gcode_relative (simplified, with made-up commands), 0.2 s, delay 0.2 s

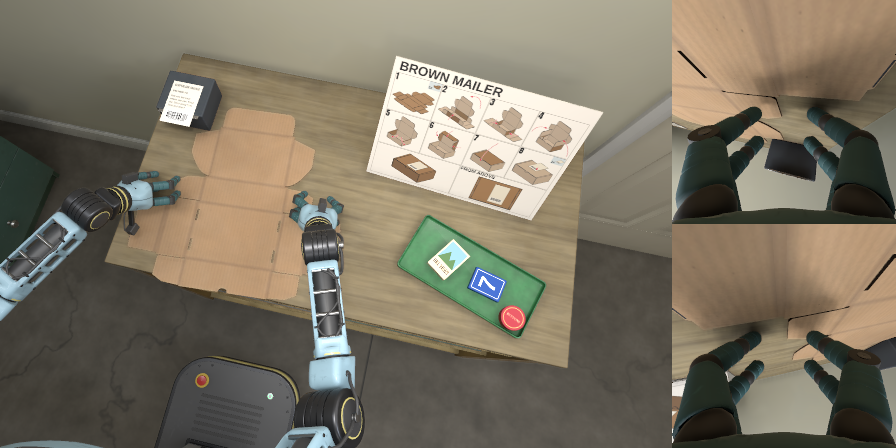R 655 -191 852, 62 22 -76, -7 97 22, 46, tips 18 -31 131, 19 31 131, -19 31 131, -19 -31 131. L 628 179 853, 60 -22 -77, 8 97 -22, 46, tips 18 32 131, 19 -31 131, -19 -31 131, -19 31 131. Base. Camera 342 -309 1840, 27 6 -96, 21 -98 0

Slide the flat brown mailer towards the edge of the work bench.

T1 G91 G1 X-9.7 Y-0.3 Z0.1 A-0.2 B0.2 C0.1 S46.4
T2 G91 G1 X-9.1 Y-0.2 Z-0.4 A0.0 B0.0 C0.0 S46.5
